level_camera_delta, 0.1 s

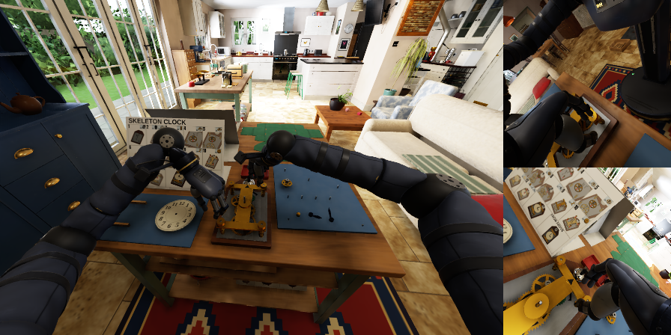R 17 396 458, -2 100 1, -37 -2 93, 29, tips 15 25 124, 23 68 125, 6 69 125, -10 40 67, -22 39 59. L -120 396 321, 2 100 0, -90 1 44, 29, tips 15 -25 124, 24 -69 126, 7 -68 125, -10 -41 66, -22 -39 60. Base. Camera 514, 0 60 80, 100 0 0

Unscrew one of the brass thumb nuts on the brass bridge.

R525505511499512498501t500500500i500500500m500501500r500500500l500500500 L523504490500506501501t500501500i500500500m500500500r500500500l500500500
